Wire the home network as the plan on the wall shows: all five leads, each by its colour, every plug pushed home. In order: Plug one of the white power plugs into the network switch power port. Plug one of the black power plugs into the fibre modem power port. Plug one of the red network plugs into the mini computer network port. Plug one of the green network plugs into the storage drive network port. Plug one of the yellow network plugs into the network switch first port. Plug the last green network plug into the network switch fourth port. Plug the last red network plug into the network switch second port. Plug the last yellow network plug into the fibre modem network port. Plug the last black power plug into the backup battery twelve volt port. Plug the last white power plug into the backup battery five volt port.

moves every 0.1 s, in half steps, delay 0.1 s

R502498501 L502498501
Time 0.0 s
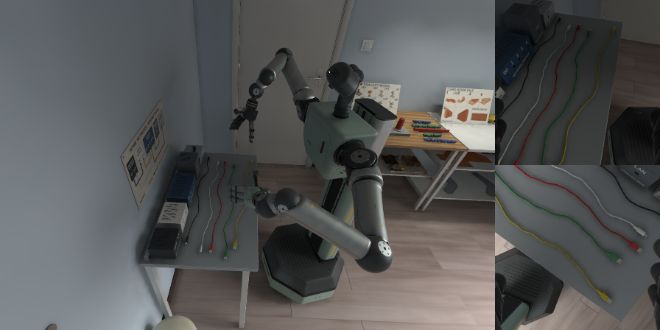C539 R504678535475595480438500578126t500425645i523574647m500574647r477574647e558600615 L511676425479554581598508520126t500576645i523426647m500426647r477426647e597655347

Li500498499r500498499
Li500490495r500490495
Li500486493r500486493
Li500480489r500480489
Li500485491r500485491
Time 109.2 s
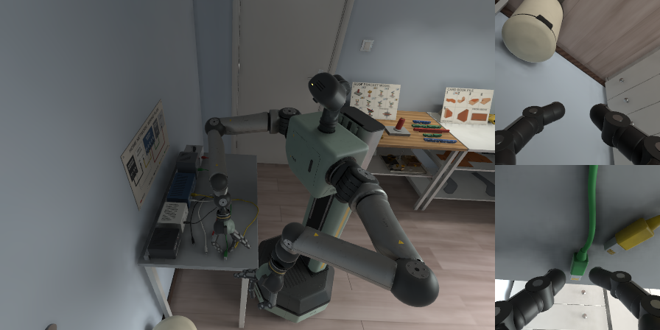C539 R490747404508589455598502521020t500480645i523602629m500518646r477602629e472652505 L519721341464590475561502421022t500520645i523398629m500481646r477398629e601636318

R504508502
R502508501
R502508501
R502508501
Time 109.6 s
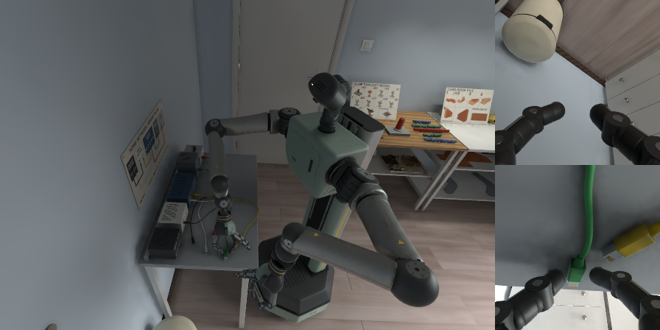C539 R491749404508589455598502521021t500480645i523602629m500518646r477602629e472654504 L519721341464590475561502421022t500520645i523398629m500481646r477398629e601636318

R501508503
R503508504
R501498503
Rm500501501
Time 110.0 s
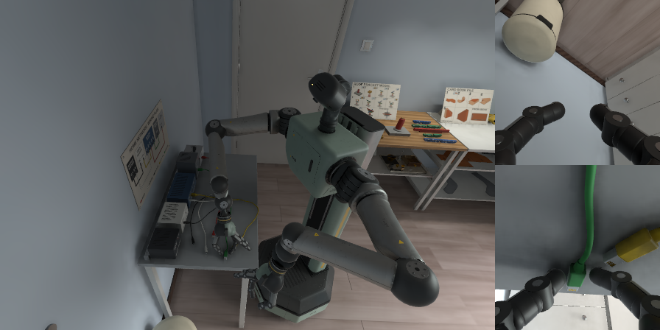C539 R491750404508589455598502521021t500480645i523602629m500518646r477602629e472655504 L519721342464590474561502421022t500520645i523398629m500481646r477398629e601636318

hold
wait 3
R503500504t500501500m500499500
R503502504t500505500m500495500
R501502503
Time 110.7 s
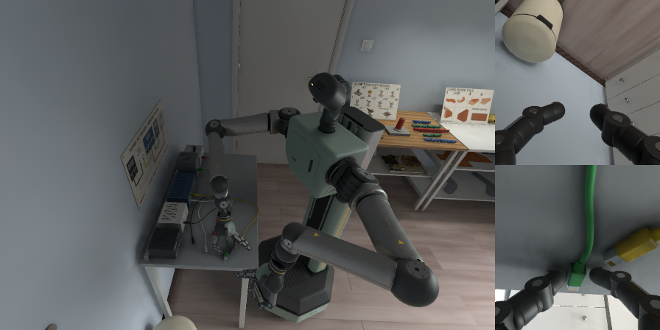C539 R491750404508589455598502521021t500480645i523602629m500518646r477602629e472655504 L519721341464590475561502421022t500520645i523398629m500481646r477398629e601636318

Rt500505500
Rt500505500m500495500
Rt500502500m500495500
Rt500512495i500499501m500481492r500499501
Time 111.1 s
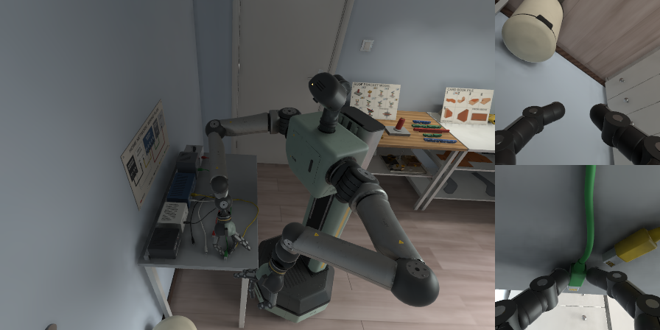C539 R491750404508589455598502521013t500484645i523602629m500515647r477602629e472655504 L519721341464590474561502421022t500520645i523398629m500481646r477398629e601636318

R502500501t500525486i500496503m500464477r500496503
R502480501t500534478i500493506m500454463r500493506
R503454504500506500500i500494505m500455465r500494505
R499432515500516500500t500529484i500494505m500460472r500494505
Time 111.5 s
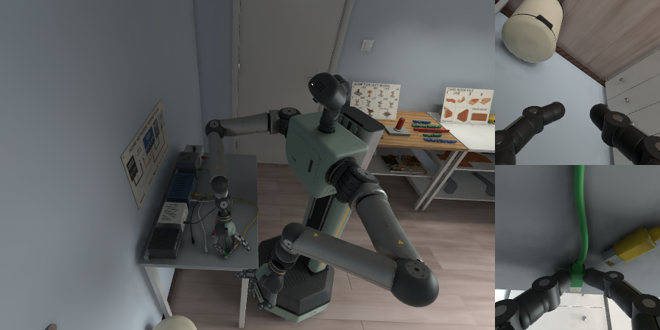C539 R491749404508589455598502521008t500486644i523599633m500512645r477599633e472654504 L519721341465590475561502421022t500520645i523398629m500481646r477398629e601636318

R496422529500526500500t500523488i500493505m500466479r500493505
R491438556499532502500t500517492i500493505m500473486r500493505
R487458581499536502500t500518492i500494504m500472485r500494504e501474572
R484478593500538500500t500522489i500496503m500467480r500496503e505482577
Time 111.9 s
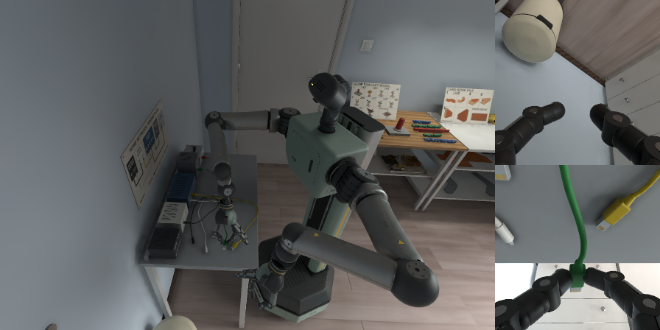C539 R490735410500589455600502504008t500487644i523591639m500512646r477591639e471647512 L519721341464590475561502421022t500520645i523398629m500481646r477398629e601636318

R484488593500538500500t500525486m500463475e507486573
R485494587500536500500t500529483m500459471
R483496586500536500500t500525486i500501499m500463476r500501499
R484496584500538500500t500525487i500501499m500464477r500501499
